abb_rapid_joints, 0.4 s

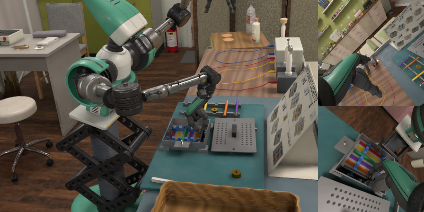R joints 111 36 -94 92 110 -101 -128, 509 -135 44, 32 2 -95, -94 -8 -32, 5, tips 15 36 124, 24 55 126, 6 56 125, -10 41 58, -21 41 53. L joints 140 56 -68 91 89 -111 35, 480 281 409, 0 0 -100, -100 0 0, 96, tips 15 12 123, 21 -106 124, 4 -106 125, -13 -107 122, -28 -104 102. Torso joints 148. Base. Camera 893 -1366 765, -37 82 -43, 92 38 -8
T_ROB_R: MoveAbsJ [111.5,36.4,-94.2,92.1,109.6,-101.0,-127.7], vmax, fine, tool0;
T_ROB_R: g_MoveTo 4.7;
T_ROB_R: Set_thumb [14.5,35.9,124.4];
T_ROB_R: Set_index [24.4,54.8,126.0];
T_ROB_R: Set_middle [5.9,56.5,125.4];
T_ROB_R: Set_ring [-10.3,41.4,58.4];
T_ROB_R: Set_little [-21.5,40.9,53.2];
T_ROB_L: MoveAbsJ [139.7,55.5,-67.8,90.7,89.0,-110.6,34.9], vmax, fine, tool0;
T_ROB_L: g_MoveTo 96.0;
T_ROB_L: Set_thumb [15.1,12.0,123.1];
T_ROB_L: Set_index [21.1,-105.7,124.2];
T_ROB_L: Set_middle [4.0,-106.2,125.3];
T_ROB_L: Set_ring [-12.5,-106.9,121.5];
T_ROB_L: Set_little [-28.1,-104.4,102.2];
Set_torso [148.0];
Set_base [0.0,0.0,0.0];

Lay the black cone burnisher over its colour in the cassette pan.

T_ROB_R: MoveAbsJ [111.7,36.4,-93.9,92.3,109.7,-101.3,-127.5], vmax, fine, tool0;
T_ROB_R: g_MoveTo 0.0;
T_ROB_R: Set_thumb [16.7,44.5,121.9];
T_ROB_R: Set_index [23.2,50.6,124.9];
T_ROB_R: Set_middle [6.2,53.0,124.3];
T_ROB_R: Set_ring [-9.7,40.9,58.9];
T_ROB_R: Set_little [-20.9,40.8,53.2];
Set_base [0.1,0.1,0.0];
